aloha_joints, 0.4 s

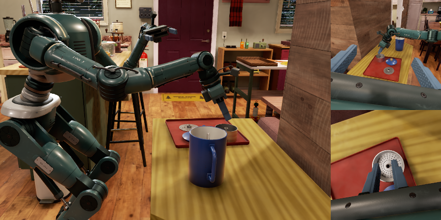R joints 67 26 -56 66 -132 78 29, 676 -207 92, 46 2 -89, 3 -100 0, 23. L joints 28 29 14 122 -83 78 -37, 435 184 340, 42 -90 -7, -89 -40 -24, 110. Torso joints 255. Base. Camera 502 -1143 399, -4 95 -30, 100 4 1
[0.482, 0.515, 0.246, 2.131, -1.441, 1.359, -0.652, 1.00, 1.175, 0.446, -0.975, 1.149, -2.302, 1.360, 0.507, 0.21, 0.255, 0.000, 0.000, 0.000]

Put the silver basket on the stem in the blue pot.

[0.482, 0.514, 0.247, 2.131, -1.440, 1.359, -0.652, 1.00, 1.123, 0.439, -0.993, 1.117, -2.324, 1.285, 0.506, 0.21, 0.255, 0.000, 0.000, 0.000]
